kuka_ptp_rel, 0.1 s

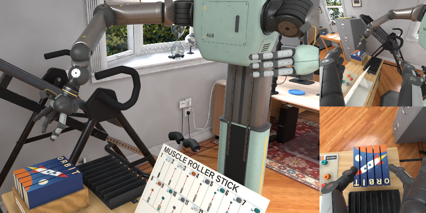R joints 91 48 -117 86 -39 -23 -138, 705 -340 1031, 57 -8 -82, -14 -99 0, 69, tips 0 -44 145, 23 103 129, 0 42 146, -23 103 129. L joints -41 56 57 130 -57 52 144, 353 268 1318, 25 -95 -16, -97 -25 -5, 126, tips 0 76 145, 23 -74 147, 0 -74 147, -23 -74 147. Torso joints 914. Base. Camera 1181 652 1485, -69 -65 -33, -68 73 0

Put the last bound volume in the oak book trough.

END
